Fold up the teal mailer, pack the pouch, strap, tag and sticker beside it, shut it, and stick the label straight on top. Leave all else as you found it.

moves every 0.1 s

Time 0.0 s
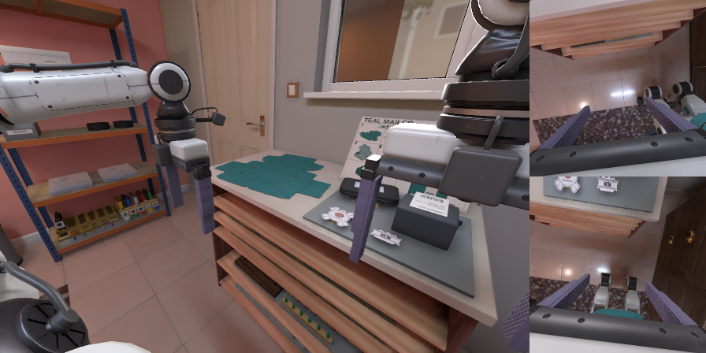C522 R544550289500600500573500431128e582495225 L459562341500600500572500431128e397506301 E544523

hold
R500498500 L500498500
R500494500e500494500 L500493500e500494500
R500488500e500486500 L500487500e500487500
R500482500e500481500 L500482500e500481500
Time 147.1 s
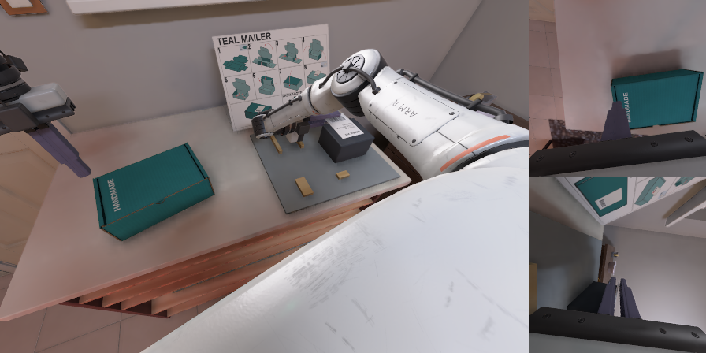C551 R561597393593510534509400504004e543541335 L399585320508599488583500556000e402517253 E469552

hold
R500500500500500500497
hold
hold
R500497499503499502500
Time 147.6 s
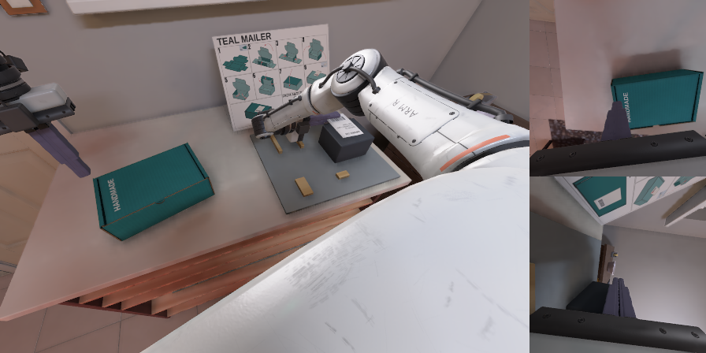C551 R562596393593509535509400503000e543541335 L399585320508599488583500556000e402517253 E469552

R500491499506498505500
R501483498507497508500
R502478496507495509500
R502478495505493509500
R503479493503492509500e531469497
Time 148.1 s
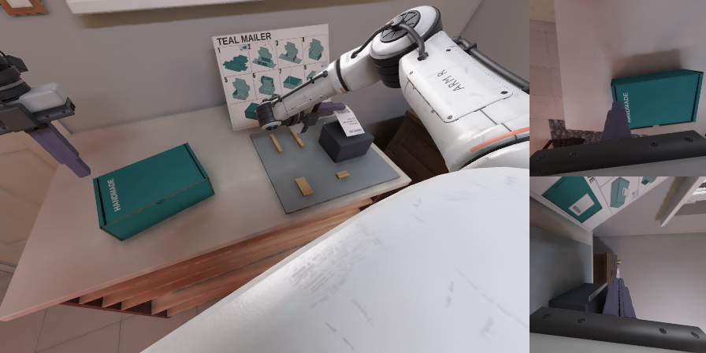C551 R562586391587519545525403494000e555528336 L399585320508599488583500556000e402517253 E469552

R503479492502492509500
R503479492501491509500
R503479492500491508500
R503479492500491508500
R501479493497489508500
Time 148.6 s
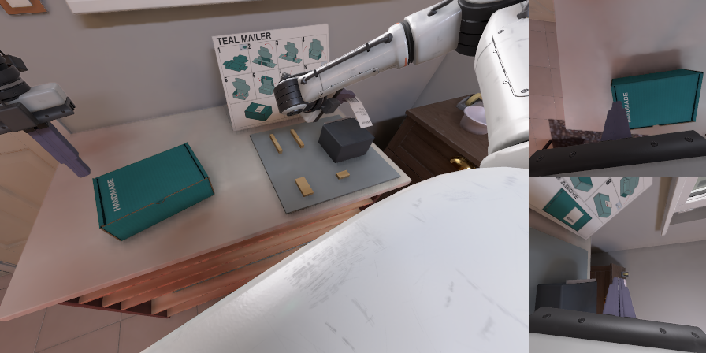C551 R564574387572533561542409500000e575514331 L399585320508599488583500556000e402517253 E469552

R500480494494487507500
R495483494493484507500e545503480
R488487494493480508500e548517478
R483491495493478508500e547523476
R479495495492477508500e540526476
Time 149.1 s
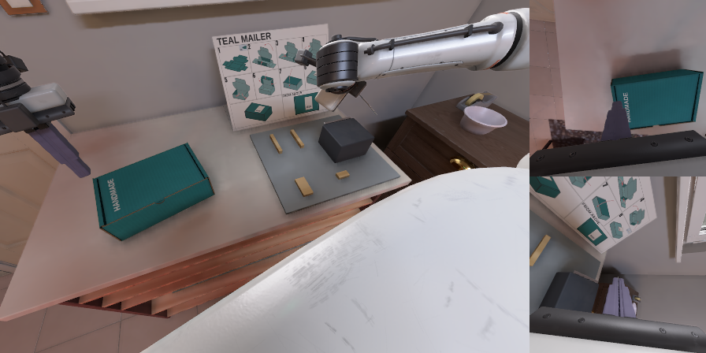C551 R557566383540552575550419529000e601518319 L399585320508599488583500556000e402517253 E469552

R474498494492476506500e530523479
R468500492492475504500
R461500491492474502500
R456501489492474500500
R454503488492474499500
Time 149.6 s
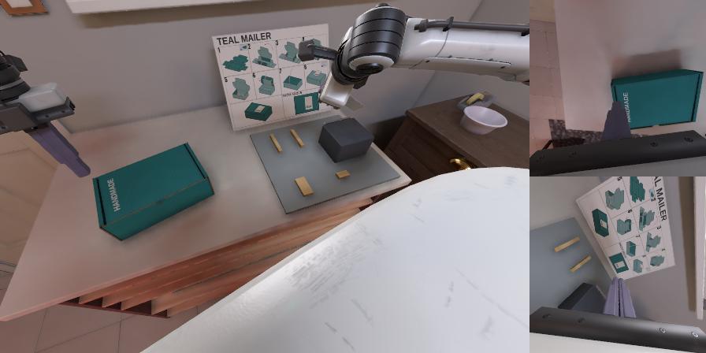C551 R537566378500566575531428562000e611525311 L399585320508599488583500556000e402517253 E469552

R454503487493474499500
R455503487493474499500
R455503486492474499500e494492505
R455503485493474500500e493490505
R455503485495473501500
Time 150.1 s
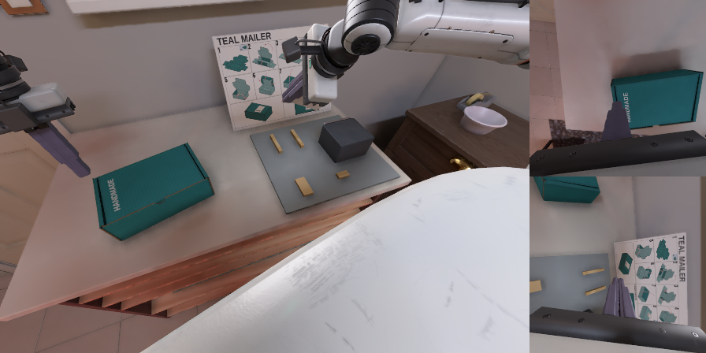C551 R512568370467575557493438578000e607521314 L399585320508599488583500556000e402517253 E469552

R454503484499473503500
R453503484502474507500
R453503483503474509500
R453503482504474509500
R453503482504474509500e487498510
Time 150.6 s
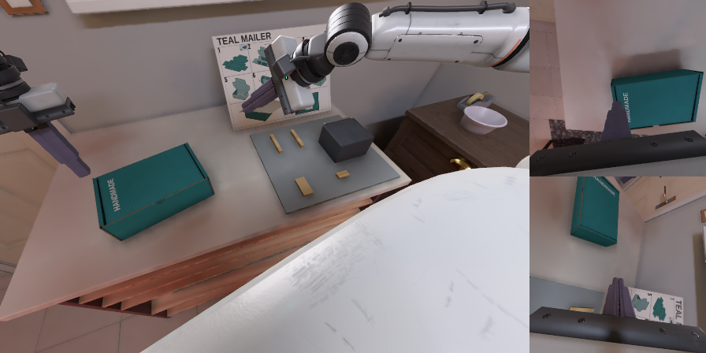C551 R485569360434567535465432564000e603521318 L399585320508599488583500556000e402517253 E469552

R453504481504474508500
R455504481504474508500
R456504481504474509500
R457505479504475509500
R458506475504475509500
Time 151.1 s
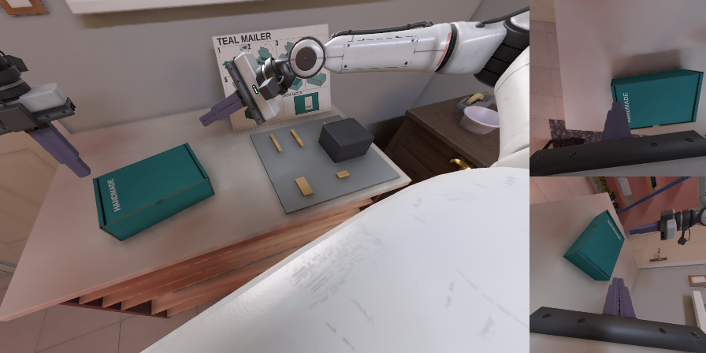C551 R460572349415553501451421537000e591525326 L399585320508599488583500556000e402517253 E469552

R461507472502476513500
R465507470500478516500
R469508468498479518500
R471507465498480519500
R473508465498480519500e465562493
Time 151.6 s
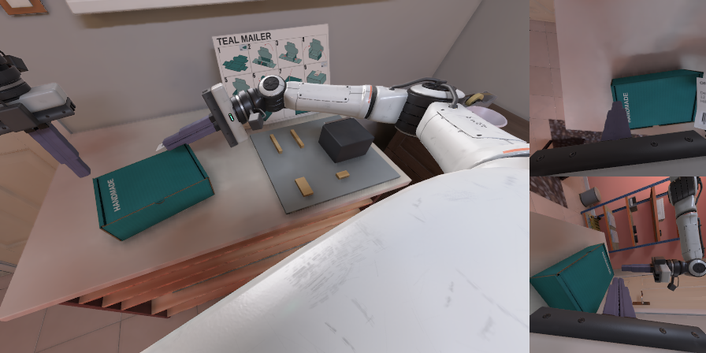C551 R442576332410525464466408521000e575551331 L399585320508599488583500556000e402517253 E469552

R475508467498481519500e458562487
R481508473498485515500e461548486
R487505481498489510500e469531488
R493502490499494505500
hold
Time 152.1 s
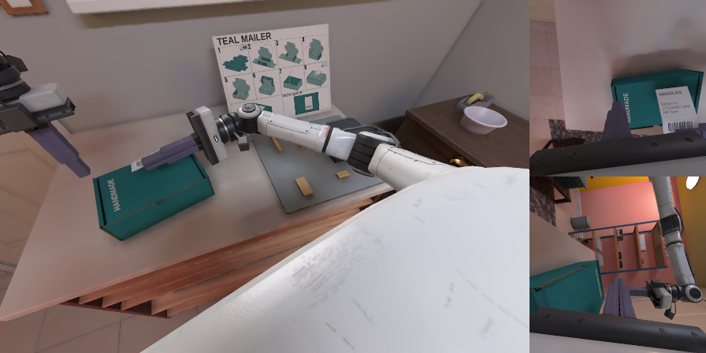C551 R434578321417505444481404519000e557573325 L399585320508599488583500556000e402517253 E469552

hold
hold
hold
hold
R500505499
R500511498500499501500e496509495
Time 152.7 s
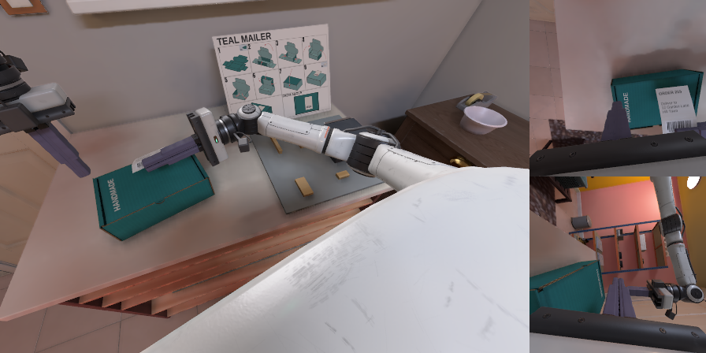C551 R434580321417505444481404519000e557573325 L399585320508599488583500556000e402517253 E469552

R500515498e494514492
R500516499e494514491 L501500501
R501515498501500500500e496512491 L507501505
R502513496502500501500e499511492 L514503509
R503513496502500501500e500510493 L522504515
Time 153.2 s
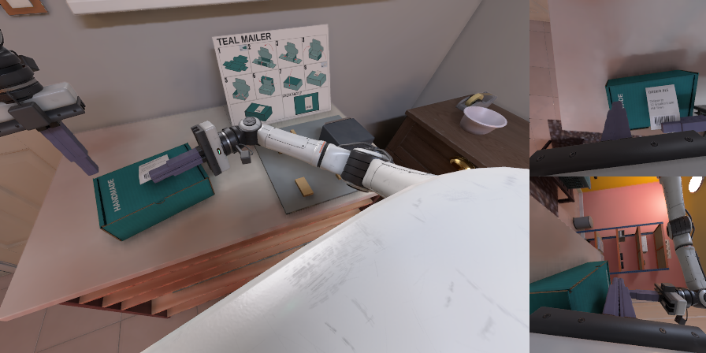C551 R435588319418505443483403517000e555581320 L403586323508599488583500556000e404517255 E469552

R503512497502500501500e500509493 L529504519
R502510498502500501500e499508494 L532505520
R501507498501500501500e498507495 L532505520
R500504498 L531505521
L530506521
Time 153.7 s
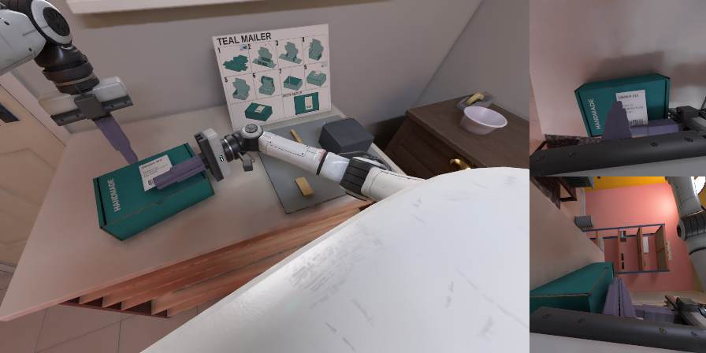C551 R435592318418505443484402515000e555585317 L420588334508599488583500556000e421523267 E469552

L524512515
L516517509501500500500
L506517505
L501514502
L500510501
